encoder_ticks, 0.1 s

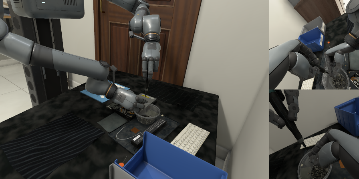R joints 38 29 -71 82 151 31 -21, 576 65 603, 31 81 -50, 94 -35 1, 0, tips 16 37 124, 24 48 124, 6 44 71, -13 41 63. L joints 48 56 -66 108 58 -41 8, 572 71 724, 7 0 -100, -56 83 -4, 7, tips 16 -34 123, 24 -57 124, 6 -59 124, -14 -43 56. Torso joints 526. Base. Camera 883 -468 960, -50 74 -44, 81 59 7
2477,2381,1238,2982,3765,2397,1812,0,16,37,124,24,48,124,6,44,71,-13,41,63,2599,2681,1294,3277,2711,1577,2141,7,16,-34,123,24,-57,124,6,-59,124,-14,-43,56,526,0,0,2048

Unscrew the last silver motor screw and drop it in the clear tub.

2477,2381,1238,2983,3765,2398,1812,0,17,42,123,24,49,124,6,44,72,-13,41,63,2599,2681,1294,3278,2712,1576,2141,0,22,-70,105,23,-41,117,6,-38,112,-13,-42,57,526,0,0,2048
